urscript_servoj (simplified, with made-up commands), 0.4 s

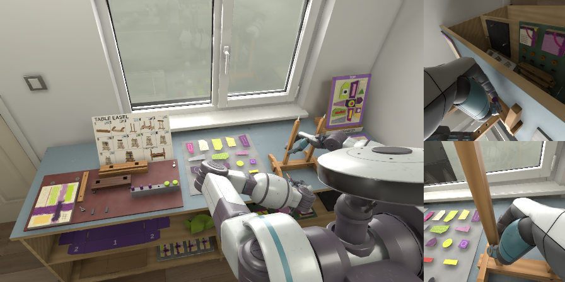R joints 65 60 -53 102 67 -35 55, 769 -248 156, 8 64 -77, 99 -12 1, 14, tips 21 40 152, 28 73 154, 6 75 154. L joints 92 8 -113 103 -5 -67 3, 633 -232 44, 94 14 -31, -1 93 37, 1, tips 22 -44 153, 24 -74 154, 9 -56 79. Torso joints 478. Base. Camera -140 383 1112, 73 -16 -67, -19 -98 2
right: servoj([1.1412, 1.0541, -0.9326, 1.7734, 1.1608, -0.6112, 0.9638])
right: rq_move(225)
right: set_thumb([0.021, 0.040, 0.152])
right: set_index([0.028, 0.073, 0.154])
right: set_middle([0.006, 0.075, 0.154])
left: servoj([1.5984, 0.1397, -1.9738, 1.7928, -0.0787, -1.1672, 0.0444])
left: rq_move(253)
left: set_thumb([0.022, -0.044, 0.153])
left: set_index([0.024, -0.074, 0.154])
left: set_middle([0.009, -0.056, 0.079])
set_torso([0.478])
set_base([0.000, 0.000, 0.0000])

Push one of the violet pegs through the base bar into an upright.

right: servoj([1.1394, 1.0527, -0.9342, 1.7714, 1.1589, -0.6138, 0.9675])
right: rq_move(255)
right: set_thumb([0.026, 0.071, 0.140])
right: set_index([0.029, 0.051, 0.145])
right: set_middle([0.006, 0.063, 0.149])
left: servoj([1.6186, 0.1187, -1.9949, 1.6791, -0.0809, -1.0384, 0.0174])
left: rq_move(255)
left: set_thumb([0.024, -0.056, 0.150])
left: set_index([0.026, -0.062, 0.151])
left: set_middle([0.009, -0.055, 0.080])
